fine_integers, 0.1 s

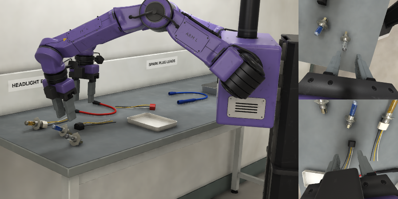R 596 -75 116, 1 5 -100, 97 -23 -1, 48. L 593 145 117, -15 -25 -96, -86 51 0, 39. Base. Camera 155 1593 557, 12 -96 -25, -99 -13 4
59637,-7483,11620,-24344,-19262,-568,4840,59299,14495,11697,14276,-25000,2076,3869,0,0,0

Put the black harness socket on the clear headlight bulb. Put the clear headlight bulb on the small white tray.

60719,-8307,10300,-26972,-15480,-644,4840,60343,13150,10974,14773,-24608,2243,3869,-1,0,-5
